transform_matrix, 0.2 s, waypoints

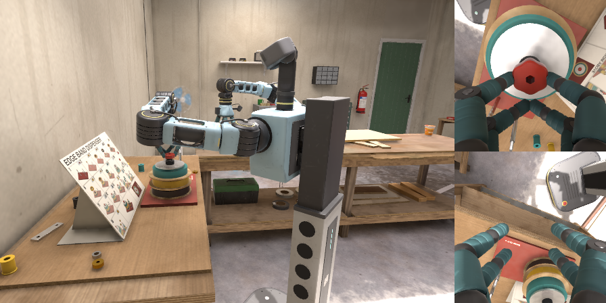R 401 -94 1071, 0 0 -100, -93 37 0, 50, tips 19 -33 131, 19 33 131, -19 32 131, -19 -33 131. L 478 196 1016, -1 0 -100, 36 93 0, 30, tips 19 23 130, 19 -23 131, -19 -6 124, -19 5 125. Base. Camera -389 917 1322, 59 -77 -26, -79 -61 2
right matrix: -0.369 -0.929 -0.001 0.401 -0.929 0.369 0.000 -0.094 0.000 0.001 -1.000 1.071; gripper: 0.050; thumb: 0.019 -0.033 0.131; index: 0.019 0.033 0.131; middle: -0.019 0.032 0.131; ring: -0.019 -0.033 0.131
left matrix: -0.933 0.361 -0.006 0.478 0.361 0.933 -0.002 0.196 0.005 -0.004 -1.000 1.016; gripper: 0.030; thumb: 0.019 0.023 0.130; index: 0.019 -0.023 0.131; middle: -0.019 -0.006 0.124; ring: -0.019 0.005 0.125
base: 0.000 0.000 0.000

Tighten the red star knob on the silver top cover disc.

right matrix: -0.369 -0.929 -0.001 0.401 -0.929 0.369 0.001 -0.094 -0.001 0.001 -1.000 1.071; middle: -0.019 0.033 0.131; ring: -0.019 -0.032 0.131
left matrix: -0.605 0.796 -0.007 0.472 0.796 0.605 0.001 0.188 0.005 -0.005 -1.000 1.017; gripper: 0.015; thumb: 0.019 -0.002 0.120; index: 0.019 0.013 0.113; middle: -0.019 0.010 0.116; ring: -0.019 -0.010 0.117
